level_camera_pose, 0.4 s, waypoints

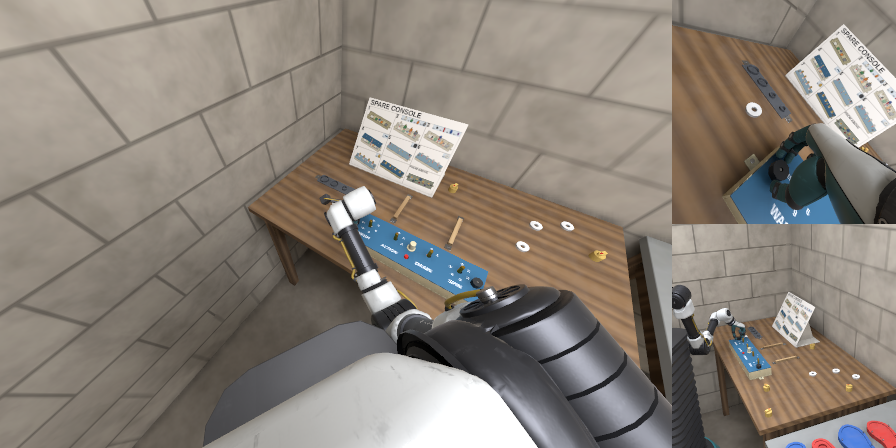R 72 630 511, 1 100 0, 20 0 98, 32, tips 14 23 124, 24 70 126, 7 70 125, -10 40 63, -22 40 55. Base. Head -25 52. Camera 704, 0 79 61, 100 0 0
R518658378501600500520500598032t500500500i500500500m500500500r500500500l500500500 B500500500 E500500

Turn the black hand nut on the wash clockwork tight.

R518658378500600499437501577032t499499500i500499500r500500502l500500503 E505496
